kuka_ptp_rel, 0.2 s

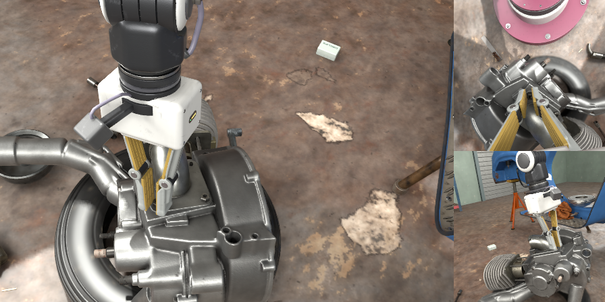R joints 33 101 73 -25 17 16, 344 -251 342, -21 -2 -98, 40 91 -10, 13. Camera 24 -275 871, 60 -11 -79, -4 -99 10

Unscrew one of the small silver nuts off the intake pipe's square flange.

PTP_REL {A1 0.28, A2 0.01, A3 -0.28, A4 0.58, A5 0.30, A6 -18.42}
GRIP(6.9)
